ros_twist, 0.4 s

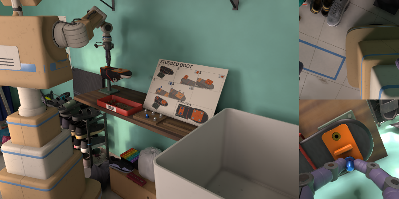R 528 -194 943, 0 0 -100, 81 58 0, 7, tips 0 -11 146, 0 13 146. L 272 219 726, 0 0 -100, 0 -100 0, 126, tips 0 75 146, 0 -74 147. Base. Camera -911 -860 1269, 91 24 -35, 25 -97 0

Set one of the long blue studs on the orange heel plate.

right_twist: {linear: {x: 0.000, y: 0.000, z: 0.004}, angular: {x: 0.00, y: 0.00, z: 0.02}}
right_gripper: {position: 0.000}
right_thumb: {thumb_x: 0.000, thumb_y: -0.050, thumb_z: 0.028}
right_index: {index_x: 0.000, index_y: 0.077, index_z: 0.045}
left_twist: {linear: {x: 0.000, y: 0.000, z: 0.000}, angular: {x: 0.00, y: 0.00, z: 0.00}}
left_gripper: {position: 0.126}
left_thumb: {thumb_x: 0.000, thumb_y: 0.000, thumb_z: 0.000}
left_index: {index_x: 0.000, index_y: 0.000, index_z: 0.000}
cmd_vel: {linear: {x: 0.000, y: 0.000}, angular: {z: 0.000}}
